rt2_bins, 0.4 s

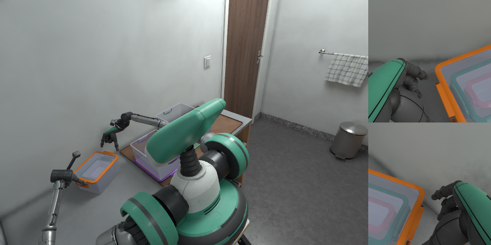R 713 25 133, -18 39 -90, 91 41 0, 67, tips 15 -9 124, 15 103 124, 6 43 74, -10 40 66, -21 39 60. L 603 267 129, 17 -39 -91, -91 -41 0, 65, tips 15 9 124, 15 -98 126, 6 -44 74, -10 -41 66, -21 -39 60. Base. Camera -279 349 866, 61 -58 -54, -72 -69 -6

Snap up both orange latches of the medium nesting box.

0 128 131 100 128 128 130 78 128 128 128 128 128 128 128 128 128 128 128 128 128 128 128 130 124 101 128 128 129 81 128 128 128 128 128 128 128 128 128 128 128 128 128 128 128 128 128 128
